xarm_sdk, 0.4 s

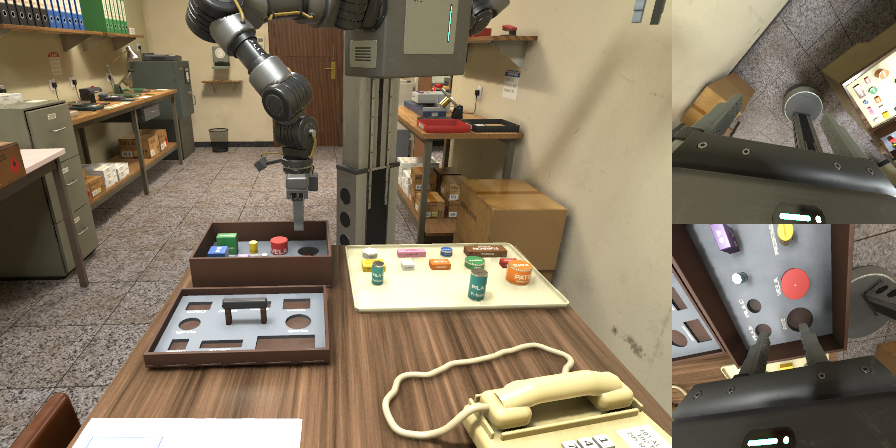R 246 -533 117, 0 0 -100, -83 56 0, 42. L 537 377 567, 0 0 -100, 0 -100 0, 110. Base. Camera 1045 -1031 489, -74 56 -37, 60 80 0
right.set_servo_cartesian([246.4, -532.5, 117.0, -179.8, 0.0, -124.3])
right.set_gripper_position(324)
left.set_servo_cartesian([536.6, 377.3, 567.3, -180.0, -0.1, 0.0])
left.set_gripper_position(850)
base.move(0.0, 0.0, 0.0)

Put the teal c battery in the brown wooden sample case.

right.set_servo_cartesian([338.2, -487.5, 106.8, -179.9, -0.1, -124.3])
left.set_servo_cartesian([538.4, 376.6, 566.8, -180.0, 0.0, 0.0])
